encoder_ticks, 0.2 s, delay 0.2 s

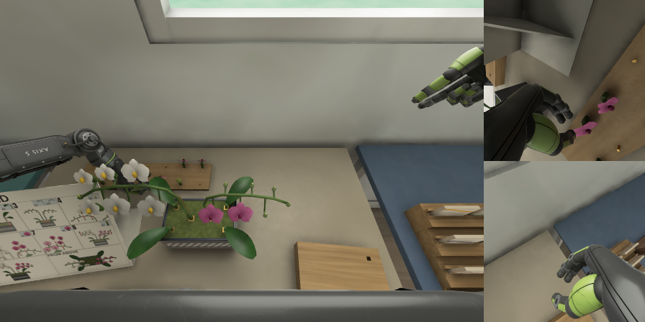R joints 120 75 -95 103 -84 99 -84, 431 -366 435, -2 55 -83, 44 -74 -50, 25, tips 15 27 124, 23 67 125, 6 67 125, -10 40 66, -21 39 60. L joints 81 62 -115 82 -59 60 -15, 443 334 87, 46 -53 -71, 84 -1 54, 16, tips 15 -31 124, 24 -62 126, 7 -63 125, -10 -40 66, -21 -39 59. Torso joints 445. Base. Head 0 54. Camera 95 0 684, 58 0 -81, 0 -100 0
3417,2900,969,3218,1091,3176,1092,25,15,27,124,23,67,125,6,67,125,-10,40,66,-21,39,60,2969,2759,743,2983,1376,2729,1878,16,15,-31,124,24,-62,126,7,-63,125,-10,-40,66,-21,-39,59,445,0,0,2048,2049,2666

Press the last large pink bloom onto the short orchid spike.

3417,2900,969,3218,1091,3176,1092,25,15,27,124,23,67,125,6,66,125,-10,41,66,-21,39,59,2936,2701,752,2923,1395,2721,1869,16,15,-31,125,24,-62,126,6,-63,125,-10,-40,66,-21,-39,59,445,0,0,2048,2049,2666
